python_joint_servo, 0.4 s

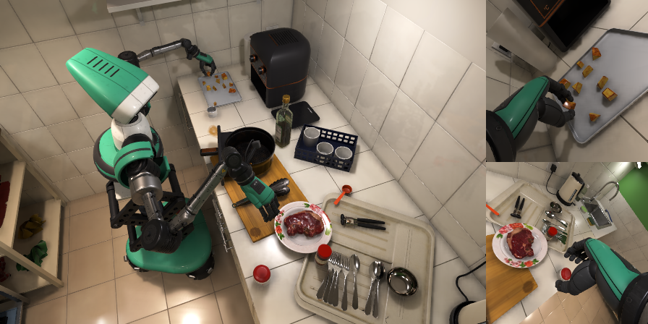R joints 118 93 -75 108 64 -109 58, 391 -532 263, -1 0 -100, 55 -84 0, 54, tips 15 12 124, 21 81 126, 4 81 126, -12 82 122, -27 84 109. L joints 114 85 -109 76 110 -55 -31, 512 555 56, -1 -1 -100, -97 25 1, 16, tips 15 -31 124, 24 -61 126, 6 -63 125, -10 -42 56, -22 -42 51. Torso joints 240. Base. Camera 171 -998 1123, 20 60 -77, 93 -36 -4
right.servo_j([2.063, 1.616, -1.310, 1.891, 1.111, -1.908, 1.016])
right.gripper.move(0.054)
right.move_thumb(0.015, 0.012, 0.124)
right.move_index(0.021, 0.081, 0.126)
right.move_middle(0.004, 0.081, 0.126)
right.move_ring(-0.012, 0.082, 0.122)
right.move_little(-0.027, 0.084, 0.109)
left.servo_j([1.987, 1.492, -1.900, 1.318, 1.921, -0.966, -0.538])
left.gripper.move(0.016)
left.move_thumb(0.015, -0.031, 0.124)
left.move_index(0.024, -0.061, 0.126)
left.move_middle(0.006, -0.063, 0.125)
left.move_ring(-0.010, -0.042, 0.056)
left.move_little(-0.022, -0.042, 0.051)
torso.move(0.240)
base.move(0.000, 0.000, 0.000)

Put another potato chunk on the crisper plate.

left.servo_j([2.024, 1.489, -1.847, 1.312, 1.885, -1.051, -0.506])
left.gripper.move(0.001)
left.move_thumb(0.015, -0.041, 0.121)
left.move_index(0.023, -0.055, 0.124)
left.move_middle(0.006, -0.058, 0.123)
left.move_ring(-0.011, -0.042, 0.056)
left.move_little(-0.021, -0.042, 0.051)
